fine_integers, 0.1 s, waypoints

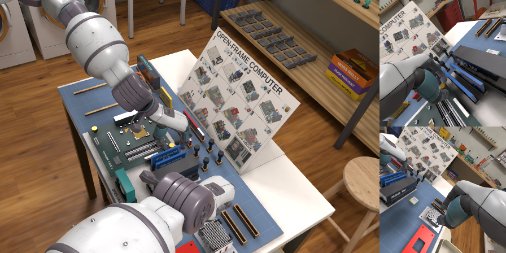R 751 -430 182, 0 0 -100, 95 32 0, 10, tips 21 36 154, 24 79 155, 9 54 93. L 798 -111 51, 0 1 -100, -97 24 0, 25, tips 23 -35 152, 34 -80 155, 9 -80 154. Camera 501 -738 926, 33 58 -75, 91 -41 8
75104,-42967,18248,18360,25448,-10,985,2105,3630,15364,2370,7869,15450,867,5441,9297,79756,-11095,5109,-19401,24660,132,2490,2291,-3507,15242,3389,-8039,15450,880,-8034,15423

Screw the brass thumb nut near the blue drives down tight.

75135,-42818,18310,18348,25452,-11,930,2092,3633,15366,2347,7817,15470,863,5446,9229,79838,-10811,5687,-19453,24670,167,3048,1691,-2907,15342,3373,-8057,15506,876,-8024,15426
